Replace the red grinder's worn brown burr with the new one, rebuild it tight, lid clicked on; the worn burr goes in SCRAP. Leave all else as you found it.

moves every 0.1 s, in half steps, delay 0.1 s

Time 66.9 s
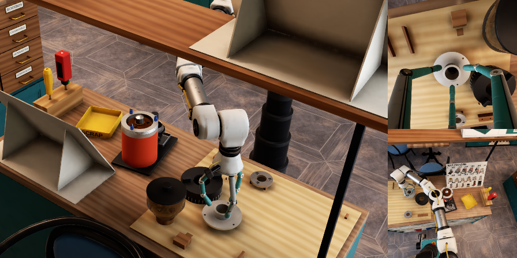C536 R535773530500600500474500596064t500462700i533519699m467519699e509693616

R440402568500576500500
R428410583502590501500
R422418587502598501500
R416430595503606499500
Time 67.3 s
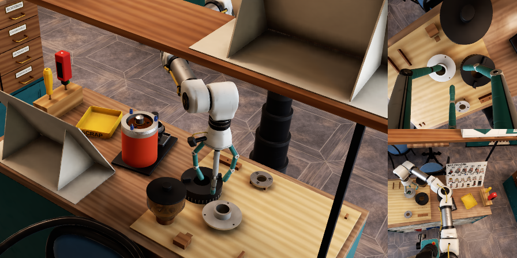C536 R524757542500600499518501598064t500462700i533519699m467519699e492686626

R409440603503618499500
R401448611503626499500
R394450617502632501500
R394450617502634501500
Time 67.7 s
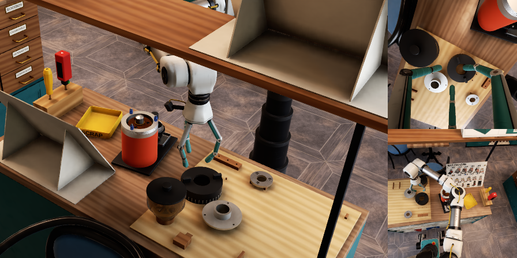C536 R511749556500600499568500574064t500462700i533519699m467519699e481683637

R394452619502636501500
R394458619502636501500
R391464620503638499500e438488632
R391472620501638498500e446490633
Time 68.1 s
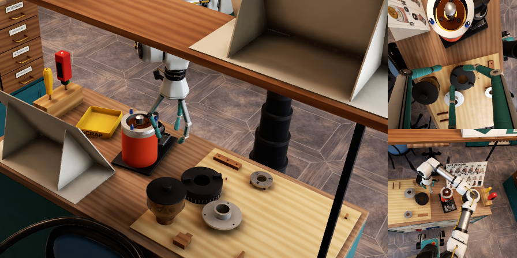C536 R492741577500600499600500501064t500462700i533519699m467519699e465681661

R394480619501634498500
R404488608502622501500
R417492594502606501500
R438494572502584501500
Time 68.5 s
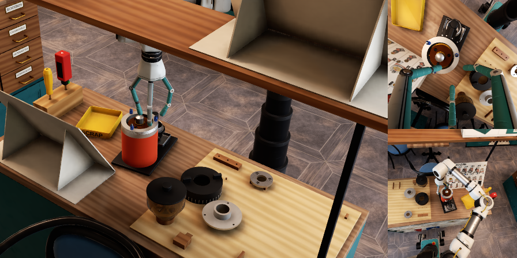C536 R477739592500600499582500443064t500462700i533519699m467519699e460680677

R456494551502562501500
R476496531502536501500
hold
hold
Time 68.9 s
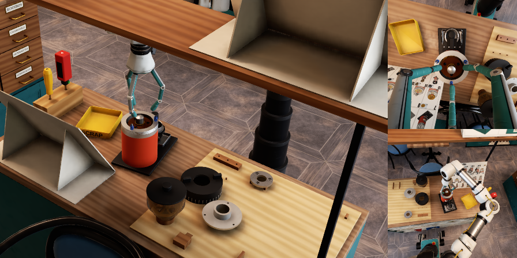C536 R470739601500600500559500419064t500462700i533519699m467519699e458680688

R502498501500502500500
hold
hold
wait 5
R502504501500520500500t500506500i496497501m504498501
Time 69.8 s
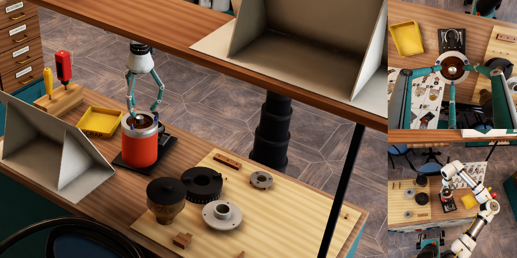C536 R470739601500600500558500419064t500462700i533519699m467519699e458680688

R502514501500540500500t500511500i491495501m509495501
R502528501500550500500t500506499i493496499m507496499
R502540501500546500500t500520494i475486492m526485492
R504546502500530500500t500502500i498499500m502499500
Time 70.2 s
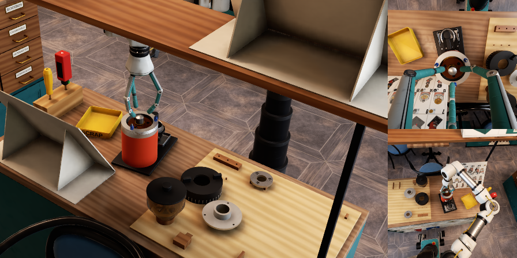C536 R469743601500600500540500408033t500476698i519511697m480511697e458682688

R504546502t500511498i488493497m512493497
R504532502t500492503i510506504m490506504
hold
Rt500492502i509505503m491506503
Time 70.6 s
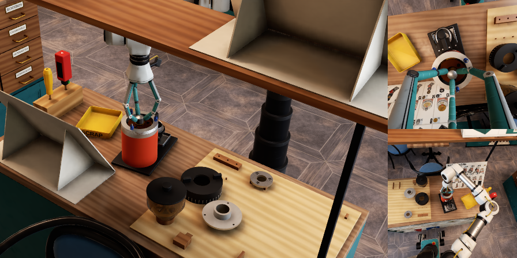C536 R470748601500600500533500406031t500477699i519511698m481510698e458684688

Ri503502500m497502500
Ri501500500
hold
Rt500503500i498499500m503499500
Rt500508500i493496500m507496500
R503498499499498502500t500512500i489494500m510494500
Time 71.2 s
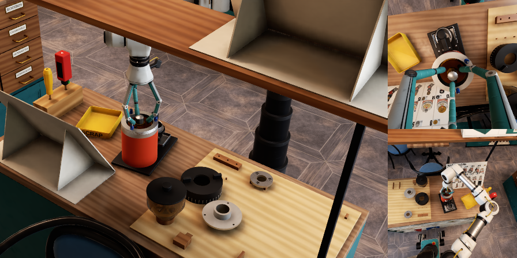C536 R469749601500600500533500406039t500475700i523513700m478513699e458684689

Rt500512500i490494500m510494500
R503498499500496500500t500503499i496498499m503498499
R504496500500496500500t500512495i484491493m515491493
R504498500500494500500t500523490i471483485m529483486
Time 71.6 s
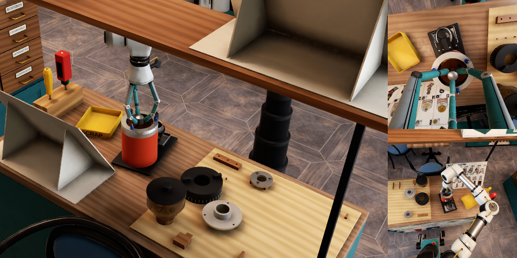C536 R469749601500600500535500406022t500483700i515509700m485509699e458684689

Rt500529488i464479481m535480482
R504494500500492500500t500528488i465480482
R503494499500474500500m535481482
R503494499500452500500
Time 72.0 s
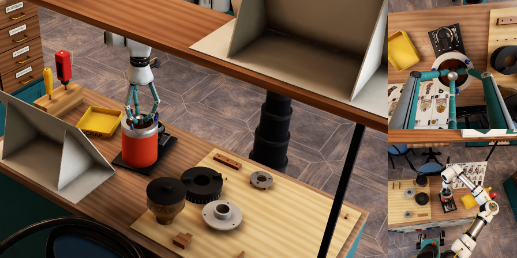C536 R469749601500600500537500407018t500485698i514508699m486508699e458684689

R503494499500440500500i466479482
R504494500500440500500t500523491i470480484m532485485
R504494500500456500500t500525490i470477483m536486483e499492502
R503494499t500526489i470474482m539487482
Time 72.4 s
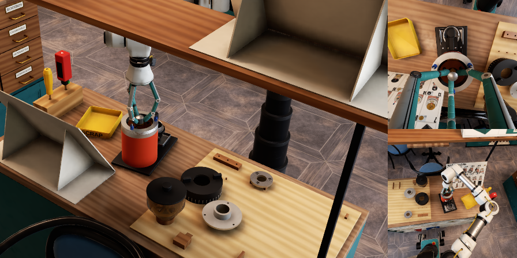C536 R470749601500600500563500422018t500486698i511511698m484504698e458684689

Ri472473483m540489482
Ri472472483m540491482
hold
Ri473470483m541492482
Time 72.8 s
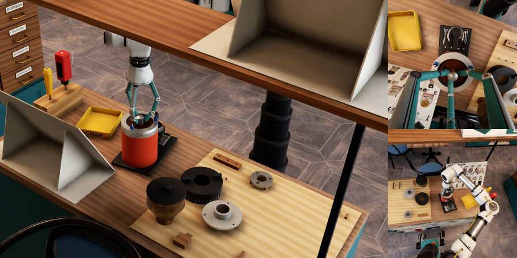C536 R469749601500600500568500427018t500486698i511511698m484503698e458683689

R503494499499494502500t500524491i475471484m539494484
R503494499499476502500t500521492i479472486m536497486
R503494499499452502500t500519493i482473488m534500488
R503494499500434500500t499517494i485473489m532502489
R504494500500422500500t499516495i487472490m531504490
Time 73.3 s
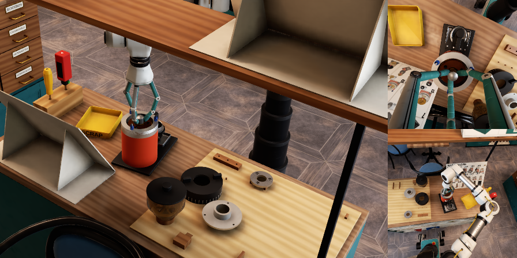C536 R469749601500600500580500440018t500486698i511512698m485503698e458683689

R504494500500400500500t499515495i487472490m530504490
R506494502500376500500t499515495i486473490m528503491
R506494507502358501500t499515495i479483490m520496492
R507494509502350501500t500514495i475491491m512491494
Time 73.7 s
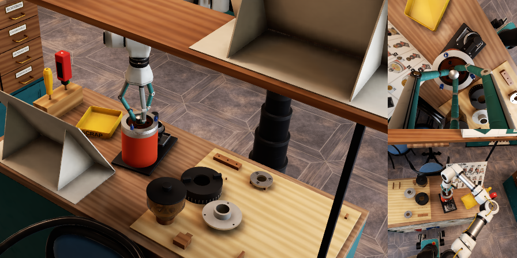C536 R469749599500600499600500495021t500486698i521500699m495514697e458683688

R504494510502348501500t500513496i475494492m509490495
R503494510502348501500t500512496i477494492m510490495e499494502
R501494507502348501500i477491492e499490502
R501494507500346500500t500513495i476488490m517491493
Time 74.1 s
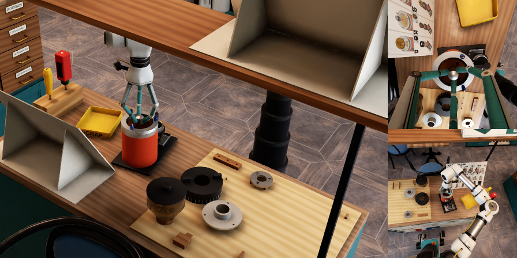C536 R470749600500600500572500569019t500485698i517506699m488510698e458683688

R502494505500346500500t500515495i476487490m520491492
R500496504500346500500
R500496504500348500500i475488490m520490492
R498494504500348500500
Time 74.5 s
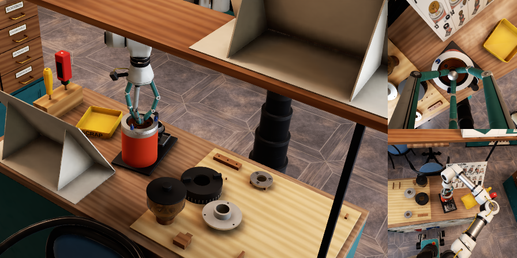C536 R470749601500600500498500600019t500485698i517506699m488510698e458683689

R498494504499348502500
R499494502499346502500i476489490m519490492
R499494502499346502500e499492502
R499494502500346500500
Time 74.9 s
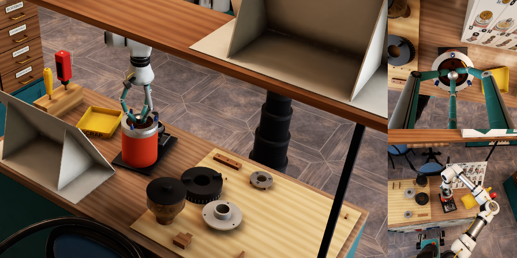C536 R470749601500600500426500567019t500485698i516507699m487509698e458683689

R500494500500346500500
R500494500500346500500
R500494500500348500500
R500494500500348500500t501514495i476490490
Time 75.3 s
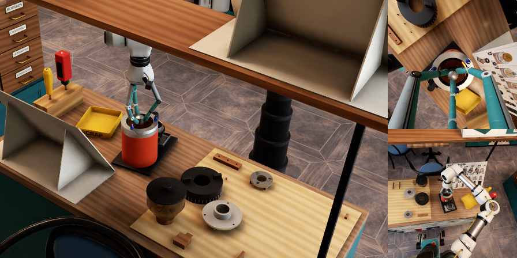C536 R470749601500600500400500501019t500485698i516507699m487509698e458682689

R501494498500348500500
R503494499500348500500e500492500
R503494499500350500500
R503494499500362500500t501515495i475489490m520490492
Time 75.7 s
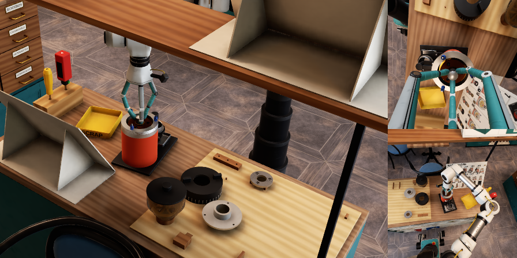C536 R469749601500600501438500422019t500485698i515508699m487508698e458681689

R503494499500400500500
R504494500500442500500
hold
Rt501509497i482493493m513494495
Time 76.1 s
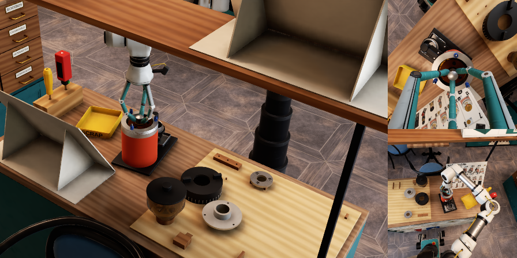C536 R469749601500600500475500403019t500485698i515508699m487508698e458681689

Rt501508498
Rt501509497
Rt501507498i486494495m511495497
R503496499500502500500t500503499i495498499m504499499
R503496499500508500500t500499500i501500500m500501500
R503496499500526500500i501501500m499501500
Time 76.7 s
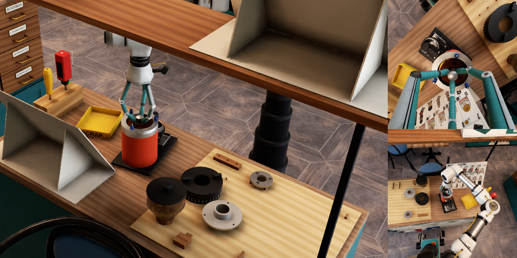C536 R469749601500600500477500403021t500484699i516508699m485508699e458681688

R504496500500550500500t500499500i501501500m499501500
R504496502500586500500t500499500i502502500m498501500
R504498502500616500500t500497500i503502500m497501500
R504498502500638500500t500498499
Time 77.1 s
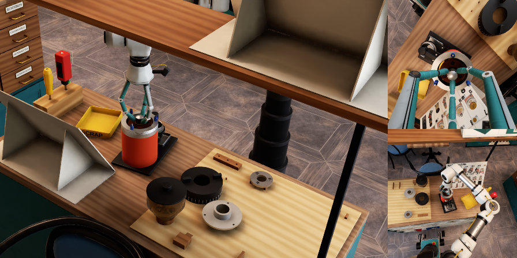C536 R470749601500600500450500413026t500481699i518510699m483510699e458681688

R502498501499646502500t500498500m499501500
R502498501499650502500t500498500m499501500e500502506
R504498502499650502500t500498501m499501500
R504498502500652500500
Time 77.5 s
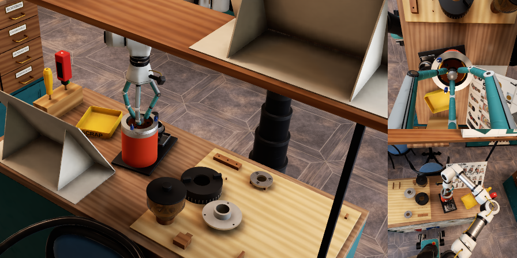C536 R469749601500600500404500473031t500478699i520511699m481511699e458682688

R504498502500652500500m499501500
R502498501500652500500t500499500i501501500
R502498501499652502500e499496502
R504496502499652502500
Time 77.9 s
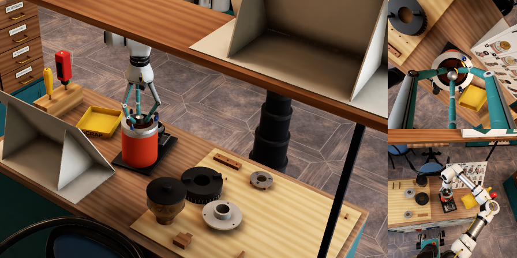C536 R469749601500600500414500552034t500477699i520511699m480512699e458682689

R504496502499652502500
R504496502500652500500
R502498501500652500500
R503498499500652500500
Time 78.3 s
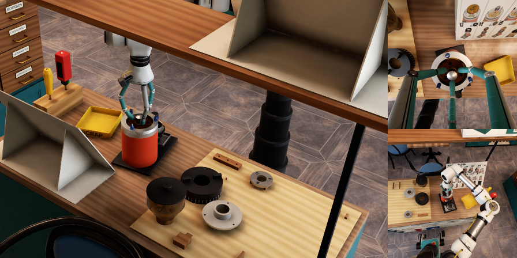C536 R469749601500600500479500598034t500476699i521512699m480512699e458682689

R504498500500652500500
R504498500500652500500
R504498502499652502500
R502496501499652502500e500500506
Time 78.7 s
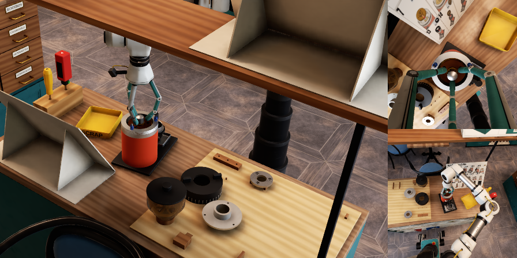C536 R470749601500600500557500582034t500476699i521512699m480512699e458683689

R502496501500652500500
R504496502500652500500
R504498502500652500500
R504498500500650500500
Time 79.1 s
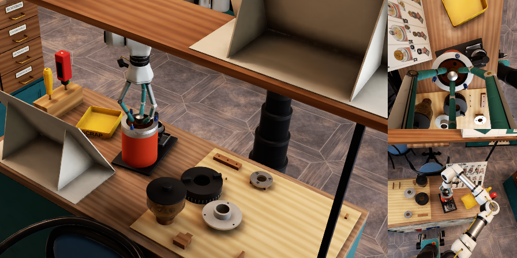C536 R469749601500600500599500515034t500476699i521512699m480512699e458683689

R504498500500650500500e500502500
R504498500500652500500
R502496501500644500500
R502496501500608500500
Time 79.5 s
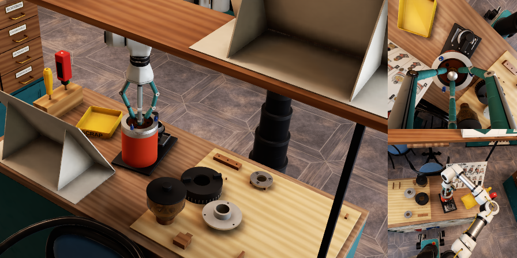C536 R470749601500600500579500439034t500476699i521512699m480512699e458684689

hold
hold
hold
hold
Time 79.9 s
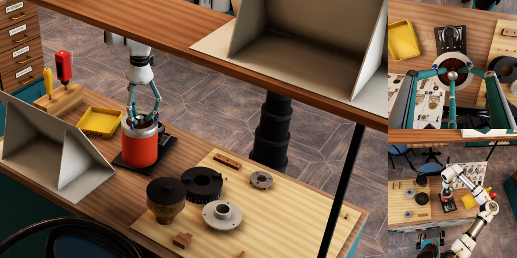C536 R469749601500600500552500415034t500476699i521512699m480512699e458684689

hold
Rt500503500i498499500m501499500
R504498502500498500500t500505500i496498500m503498500
R504498502500496500500t500505500i496498500
R504498502500492500500t500505500i496498500m503498500
